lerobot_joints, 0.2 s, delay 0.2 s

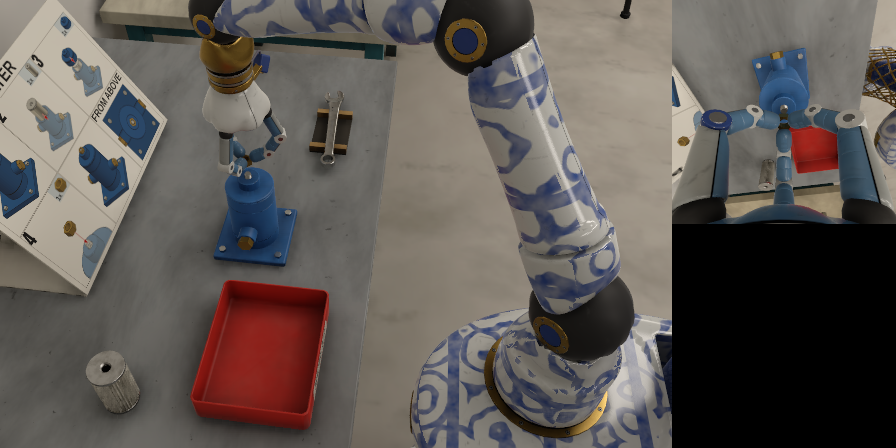R joints 44 30 24 82 -14 71 -157, 506 -242 175, -1 -1 -100, -74 67 0, 11, tips 0 -14 132, 12 6 133, -11 6 132. Torso joints 528. Base. Camera 281 442 861, 8 -64 -76, -99 -13 0
{"j1.pos": 44.1, "j2.pos": 30.4, "j3.pos": 23.7, "j4.pos": 81.8, "j5.pos": -13.5, "j6.pos": 70.9, "j7.pos": -156.8, "grip.pos": 8, "thumb_x.pos": 0.0, "thumb_y.pos": -14.0, "thumb_z.pos": 132.3, "index_x.pos": 12.4, "index_y.pos": 6.4, "index_z.pos": 132.9, "middle_x.pos": -11.5, "middle_y.pos": 6.5, "middle_z.pos": 132.2, "t1.pos": 527.8, "forward.pos": 0.0, "left.pos": 0.0, "turn_left.pos": 0.0}

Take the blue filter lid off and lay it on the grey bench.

{"j1.pos": 44.3, "j2.pos": 30.6, "j3.pos": 23.3, "j4.pos": 81.3, "j5.pos": -13.4, "j6.pos": 71.2, "j7.pos": -156.0, "grip.pos": 0, "thumb_x.pos": 0.0, "thumb_y.pos": -8.8, "thumb_z.pos": 129.1, "index_x.pos": 5.4, "index_y.pos": 1.9, "index_z.pos": 128.4, "middle_x.pos": -4.4, "middle_y.pos": 1.8, "middle_z.pos": 127.2, "t1.pos": 527.8, "forward.pos": 0.0, "left.pos": 0.0, "turn_left.pos": 0.0}
